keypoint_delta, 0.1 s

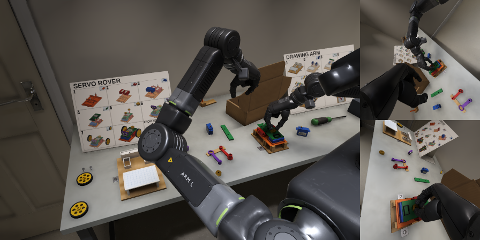R 366 578 756, 1 100 -1, -93 1 37, 7, tips 15 36 125, 23 58 125, 7 58 125, -10 40 66, -21 39 59. L 186 366 666, -9 95 29, -95 0 -30, 22, tips 15 -21 124, 16 -72 125, 6 -44 74, -10 -40 66, -22 -39 59. Base. Camera 667, -2 57 82, 100 4 0

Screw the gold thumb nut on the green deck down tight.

R501499501496501511501501491t501500500i500500500m499500500r500500500l500500500 L500500500497500498505500501t500500500i500501500m500500500r500500500l500500500
